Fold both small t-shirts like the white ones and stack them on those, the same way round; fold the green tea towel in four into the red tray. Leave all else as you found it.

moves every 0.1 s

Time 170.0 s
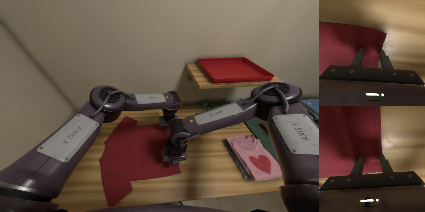C545 R521655294500600500600500507042e583549300 L517655344500600500600500507042e463554302 E500545

R494475498 L494475498
R489473497 L489472497
R485474498 L484473498
R489483499 L489483499
hold
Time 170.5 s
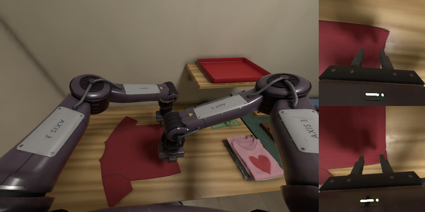C545 R516644294500600500600500507042e582543300 L512644344500600500600500508042e456546304 E500545

R500500499
hold
hold
hold
B501504502
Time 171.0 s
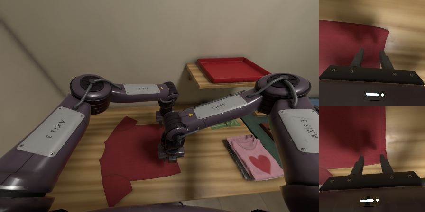C545 R516644293500600500600500507042e581543300 L512644343500600500600500507042e456546304 E500545

B504516508
B508531516
B510542521
L492500500 B510544521
B508536517
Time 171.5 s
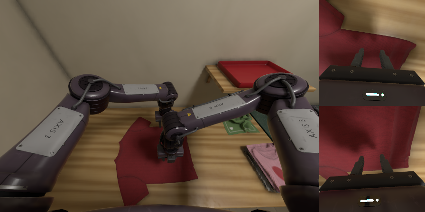C545 R516644293501600500600499507042e585543299 L512644343501600499600499508042e459546303 E500545

B505520510
hold
hold
hold
hold
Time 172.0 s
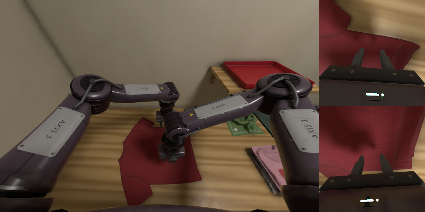C545 R515644293499600500600501507042e580543300 L512644343500600500600500507042e454546304 E500545

hold
hold
hold
hold
hold
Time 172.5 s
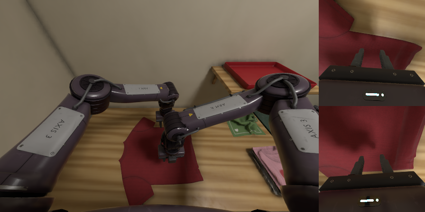C545 R516644293500600500600500507042e581543300 L512644343500600500600500507042e455546304 E500545

hold
R503499502500503500500 L495499501500498500500
R506499505500508500500 L490498503500496500500
R511498509500512500500 L486498504500494500500
R514498512500515500500 L484498506500493500500
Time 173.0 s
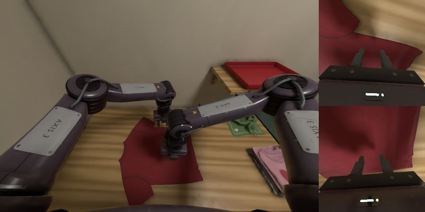C545 R520643297500600500600500493042e585543299 L508643345500600500599500514042e453546304 E500545

R515498513500516500500 L483498507500492500500
R515498513500516500500 L483498507500491500500
R515498513500516500500 L484498506500491500500
R515498514500517499500 L484499506501492500500
R514499514500517499500 L484499506501492500500
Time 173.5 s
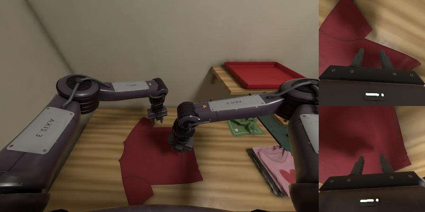C545 R528643305500600500593500462042e594544295 L499643350500600500595500530042e447546304 E500545

R513499514501516500500 L485499506500491500500
R513499515501516500500 L486499506500492500500
R513499515500516500497 L487499506500492500497
R512499514500516500500e504499497 L487499506500492500500
R511499514500517500500 L488499506500491500500
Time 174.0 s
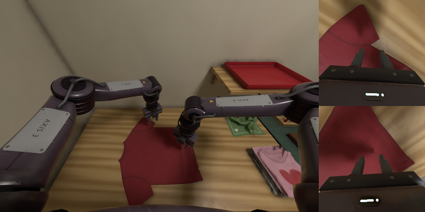C545 R536643313500600500576500435039e599544292 L492643354500600500589500545039e443547304 E500545

R511500516500517500500 L488499507500491500500
R511500516500516500500 L489499506500490500500
R511500516500516500500 L490500506500490500500
R510500516500516500500 L491501505500490500500
R509500517500516500500 L491501505500489500500
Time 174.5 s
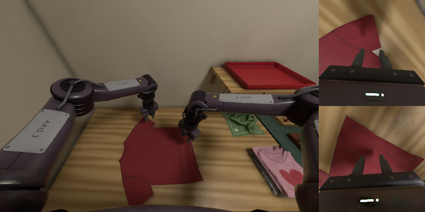C545 R542643323499600500552500415039e602546290 L487643358500600500579500562039e441549304 E500545

R509501517501516499500 L491501506501489500500
R510502517501517499500 L491502506501490500500
R509502518500517500500 L492503505500490500500
R509503518500516500500 L492504505500489500500
R509504517500516500500 L492505506500489500500
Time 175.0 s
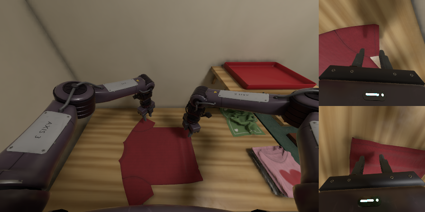C545 R547645332500600500526500403039e601548291 L483645361500600500566500575039e441551304 E500545

R508504517500516500500 L492505506500489500500
R508505516501515500500e494503504 L492506505500490500500
R508509514501512500500 L493510504500493500500
R507512511500508500500 L494512503
R504514508500504500500 L495513502501499500500
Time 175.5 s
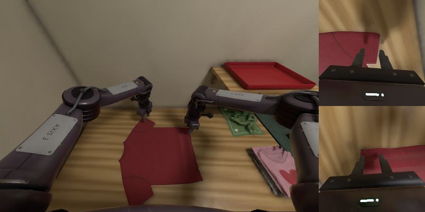C545 R552650341500600500501500400039e599551292 L480650365500600500554500584039e444556304 E500545

R503512505501502500500 L496512500
R502507502 L497506499
hold
hold
hold
hold
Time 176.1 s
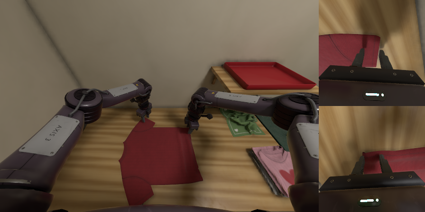C545 R553653342500600500500500400039e599553292 L479654366500600500554500584039e444558304 E500545

hold
R499499499
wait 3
R499504499 L498505496
R499510499 L497509495
R499511499 L497510496
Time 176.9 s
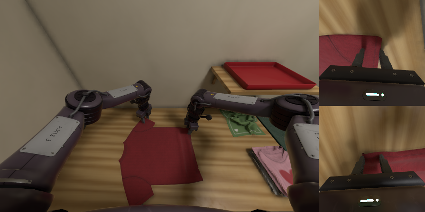C545 R553656342500600500499500400039e598554293 L478656365500600500554500584039e444559304 E500545

R499508500 L498507498
R499505499500500500497 L499505498
R500504499 L500504498
R500503499 L500503498
R499503499500500500509 L499503498
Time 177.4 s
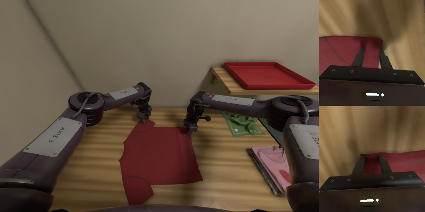C545 R553659343500600500499500400037e597556294 L478659365500600501554499584039e445561304 E500545

hold
hold
hold
hold
hold
hold
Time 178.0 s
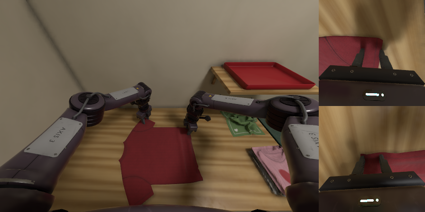C545 R552659343500600500499500400038e597556294 L478659366500600501554499584039e445561305 E500545

R500503499500500500493 L499503498499500500490
L499503498499500500490
R500502499500500500493 L499503498500500500490
hold
hold
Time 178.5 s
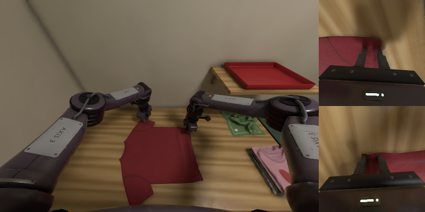C545 R552659343500600500499500400032e597556294 L478659366500600501554500584029e446561305 E500545

L499503497
R500503499500500500493 L499503497500500500496
hold
hold
R500502498500500500504
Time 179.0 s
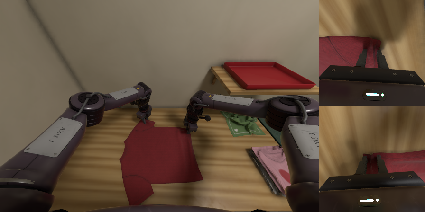C545 R552659343500600500500500400025e597556294 L478659366500600501554499584026e445561304 E500545

hold
hold
R500502499500500500493 L499503498499500500492
hold
hold
hold
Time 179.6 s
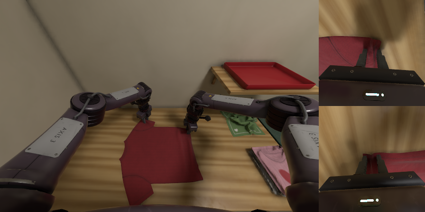C545 R552659343500600500500500400021e597556294 L478659366500600500554500584019e446561304 E500545

hold
hold
R500502498500500500493 L499503497500500500492
hold
hold
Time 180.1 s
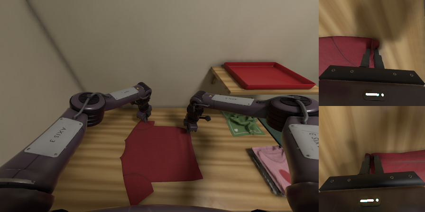C545 R552659343500600500500500400012e597556294 L478659366500600501554500584011e446561304 E500545

R500502499500500499494 L499503497500500500495
R500502499500500499494 L499503497500500500495
hold
hold
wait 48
R500500499501500500500 L499497497500498500500
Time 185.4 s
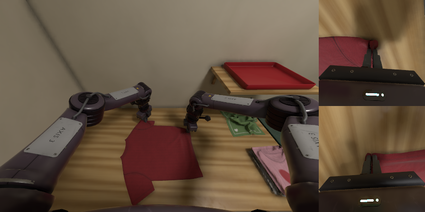C545 R552659343500600500500500400004e596556294 L478659366500600501554499584004e445561304 E500545

R500498498 L499491496500496500500
R500494498502501500500 L499484495501493501500
R500491497503501500500 L499478493502491501500
R499490496 L499476491503491501500
R500491496502500500500 L498478488502491501500e488487500
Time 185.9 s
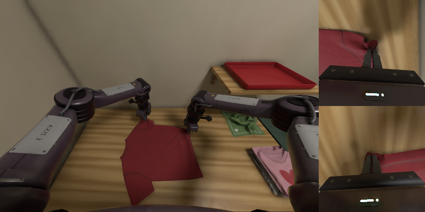C545 R552656342500600503499503400004e599554292 L478650363498600503542498591004e437556304 E500545

R500492497503500500500 L499480487502491501500e489484500
R499493497503500500500e503495498 L499481485502491501500e488483499
R500493495502500500500 L500483482502491500500e487482497
R500494495502500500500 L500484481502491500500e490484497
R500495494502500500500 L499487479502491501500e491490497
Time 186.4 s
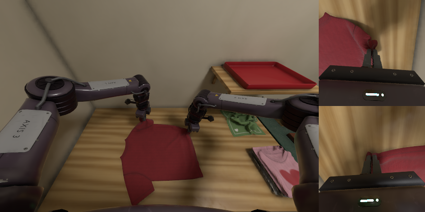C545 R553652340500600508499508400004e603552290 L478640354496600507526494596004e429545302 E500545

R499494495502500500500 L499488479502491501500e490488496
R500496494502500500500 L499490478502491500500e492486496
R500497494502500500500 L499492477502492500500e491490496
R500497494502500500500 L500494476502492500500e494493497
R499497494503500500500 L499495476502491500500e496490497
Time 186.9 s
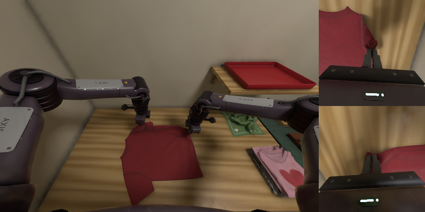C545 R553650338500599512499512401004e606551288 L478635343494599511510490599004e423539300 E500545

R500498494 L499497476502492500500e496493497
R500499494502500500500 L500499476502492500500
R500500494502500500500 L499501476502491500500
R500500494502500500500 L499502477502491500500
R500500493502500500500 L500504476502492500500
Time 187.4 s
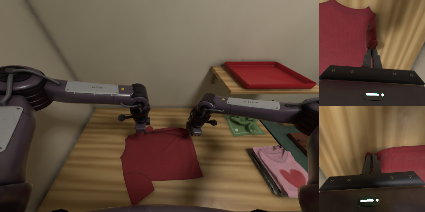C545 R553649335500599516499516401004e608551285 L478635330492599514493485599004e420537298 E500545

R500500494503500500500 L500505476502492500500
R500501494503500500500 L500507477503491500500e500503501
R500502494502500500500 L500510479503491500500e504499502
R499503495502500500500 L500512480503492499500e507497502
R499504495503500500500 L499513481503491499500e508502503
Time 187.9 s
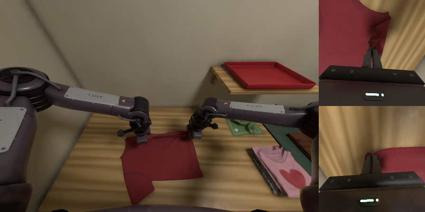C545 R553651332500598520499520402004e611552284 L478640318490598518477480595004e420538299 E500545

R500504495 L499515482503491499500e508509504
R500504496502500500500 L499517483503491500500
R499505496503500499500 L499518486503490499500
R500505497503500499500 L500519489503490499500
R500505498503500500500 L500518492503491499500
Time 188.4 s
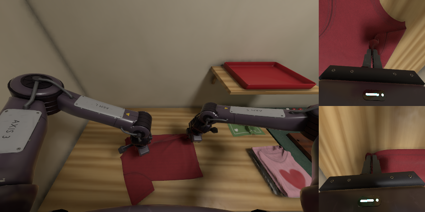C545 R553654331501597525499525403004e612553283 L478650311487597521460475588004e424544301 E500545

R500504498 L499516495503493499500
R500503498501500500500 L499513497502495499500
R499502499501500500514 L499509498501496500514
R499501499499500500500 L500504499500498499500
R499499499497500500530 L500501499497499498530
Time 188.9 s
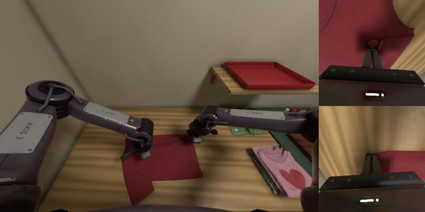C545 R553656330500596526499526404004e612554282 L478656309486596523451473583004e426549302 E500545

R499498499495500500500 L499499499495500497500
R499498500494500500540 L499499499495500496540
R499499499493500500534 L499499499495500496527
R499499499493500500500 L500499500494500496500
R500499499494500500500 L500499500495500497500
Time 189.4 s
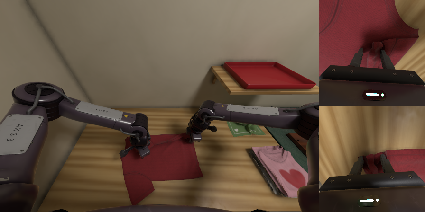C545 R553656330500599515499515401046e609554285 L478656309493599513450485585046e420549300 E500545

R500499499496500500500 L500499499496500498500
R499499499498500500500
hold
hold
hold
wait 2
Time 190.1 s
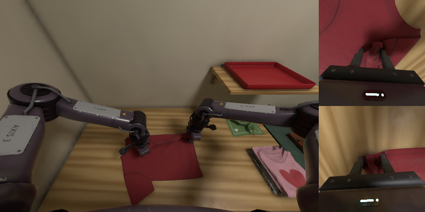C545 R553656330500599511499511401046e608554286 L478656309494599509449489586046e418549299 E500545

R500498499500500500504 L501500496498500499500
R500496499500500500508 L502501493497500498500e500499500
R500494500499500500500 L504501491496500497500
R500493500498500499500 L506500489496500497500
R499491500498500500500 L507500486496500497500
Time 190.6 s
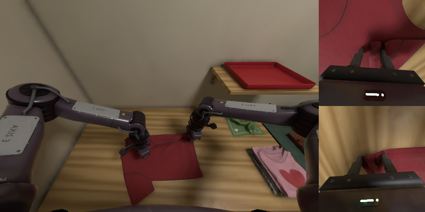C545 R553654331500600510499510400054e608553286 L480656307497600504449495586046e418549299 E500545

R499490501498500500500 L507500486497500498497
R500490501498500500500 L508500485498500499500
R499490502498500500494e495492504 L508500485
R500490503497500500500 L507500486
R500490504497500500490 L507499488500500500497
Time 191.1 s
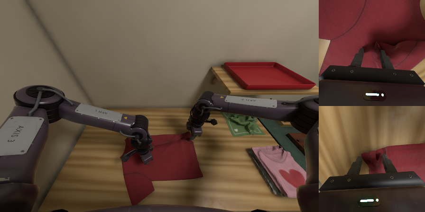C545 R553649332500600505499505400054e606550287 L484657299500600500449500586043e420552300 E500545

R499490504498500500500 L506499489
R499491503498500500493 L505498491
R500493503498500500500 L503494493
R499493503498500500496 L501489495
R499495503 L500482498
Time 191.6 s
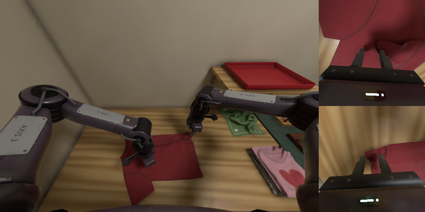C545 R553645334500600500499500400037e604548289 L487654294500600500449500586040e422551301 E500545

R499496502500500499496 L499477501
R500498501 L497473503
R500499501500500500500 L496474505e494482496
L497484503
L499494500
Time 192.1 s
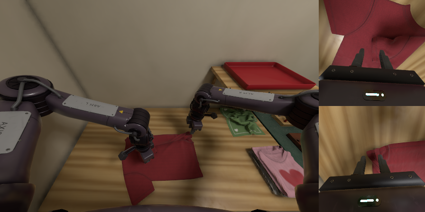C545 R553644336500600500499500400033e604548289 L486642296500600500449500586040e419543299 E500545

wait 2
R499499499
hold
R499500500
R498503502499500500500
R497507504498500500497
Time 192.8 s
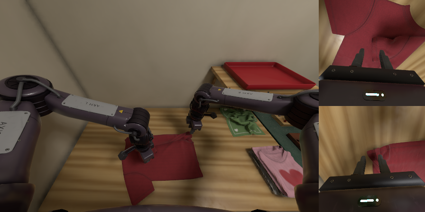C545 R553644336500600499499499400033e603548290 L486642296500600500449500586040e419543299 E500545

R497511506497500500500
R497514506496500500500
R497516504497500500500
R498515503
R500514501
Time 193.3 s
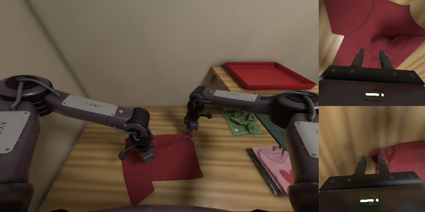C545 R551652339500600494499494400030e597552294 L486642296500600500449500586040e419543299 E500545

R501512500500500500500
R500509499
R499506500
R499506499
R500506499
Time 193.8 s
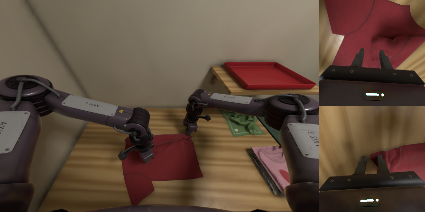C545 R551658340500600494499494400030e595555295 L486642296500600500449500586040e419543299 E500545

R500505499
R500503499
hold
L500500500
hold
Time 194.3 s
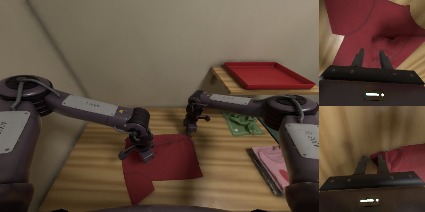C545 R552659340500600493499493400030e595556295 L486642296500600500449500586040e419543299 E500545

hold
R500502498500500500494
R500502497500500500490
R500502497
R500502497500500500491
R500502497499500500500
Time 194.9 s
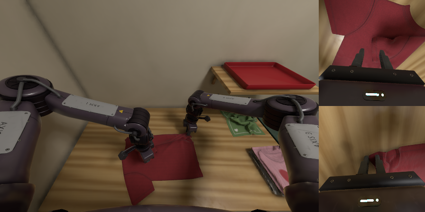C545 R552659340500600493499493400017e595556295 L486642297500600500449500586040e419543299 E500545

R500502497499500500495
R500502496499500500500
R500502497499500500497
R500502496
R500502497500500500497
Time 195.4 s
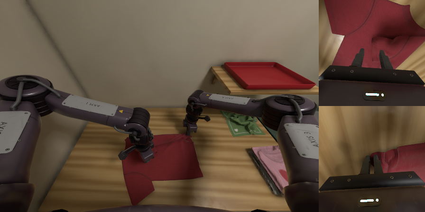C545 R551659339500600490499490401009e594556295 L486642296500600500449500586040e419543299 E500545

R500502496
R500502497500500500500
R500502496500500500495
hold
hold
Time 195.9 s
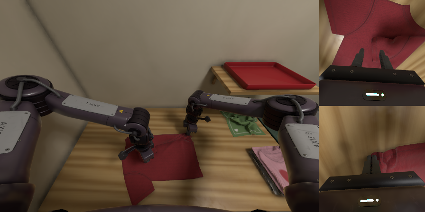C545 R551659338500599490499490401002e595556295 L486642296500600500449500586040e419543299 E500545

R501502497
hold
hold
R501498500501500500500
R501493503503500500500
R501486505505500500500e504490499
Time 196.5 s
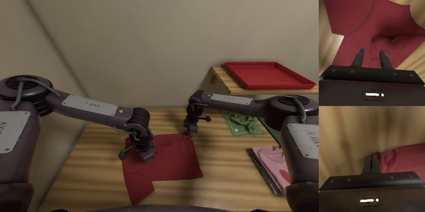C545 R552658338500600492499492400002e596556294 L486642296500600500449500586040e419543299 E500545

R501480505506500500500
R502477504505500499500
R501476502
R501477501502500500500
R501478500
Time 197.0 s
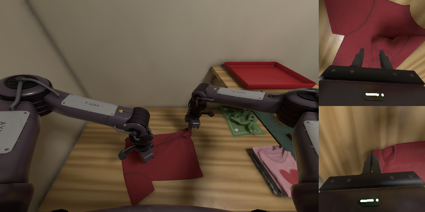C545 R552647340500600499499499400002e600548292 L486641296500600500449500586040e419543299 E500545

R501479496501500500500e501484498
R501479494e500481498
R500481491e502488497
R500485490e504492496
R501489492e502492497
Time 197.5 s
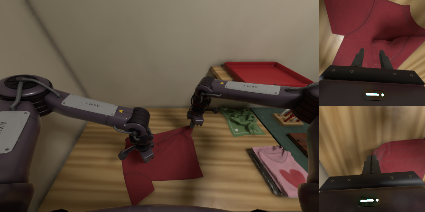C545 R553635338500600500499500400002e603541289 L486642296500600500449500586040e419543299 E500545

R501492494e501493498
hold
hold
hold
hold
hold
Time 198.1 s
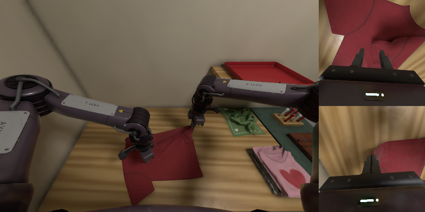C545 R553633336500600500499500400002e604539288 L486641296500600500449500586040e419543299 E500545

R500501499502500500500
R500503499505500500500
R500506499508500500500
R501508500510500500500
R500508499511500500500
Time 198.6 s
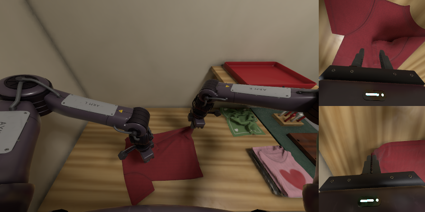C545 R553636337500599511500511401002e607541286 L486641296500600500449500586040e419543299 E500545

R500508498512500500500
R501509497511500500500
R501508497511500500500
R500508495511500500500
R500508492511500500500
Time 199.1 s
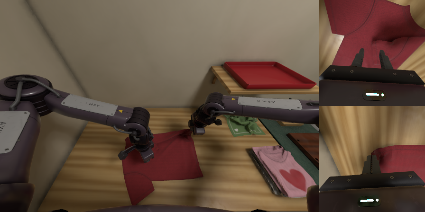C545 R554640336500596530499530404002e613544281 L486641296500600500449500586040e419543299 E500545

R500507491511500500500e507505494
R500507491511500500500
R500507490510500500500
R500508489509500500500
R500507489508500500500
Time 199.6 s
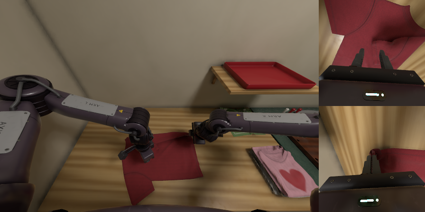C545 R554645331500588548499548412002e618548276 L486642296500600500449500586040e419543299 E500545

R499508488507500500500e507512492
R499507489507500500500e507516488
R499508489507500500500e507514489
R500508489506500500500e506513488
R500509489e506514489
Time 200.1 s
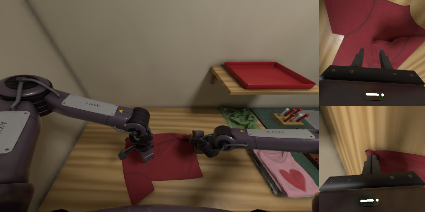C545 R554651325501580559499559420002e622555270 L486642297500600500449500586040e419543299 E500545

R499509491502500500500e504512492
R499507493502500500500e503509494
R499505494e503506496
R499504496501500500500e501505498
R500501498e502503498
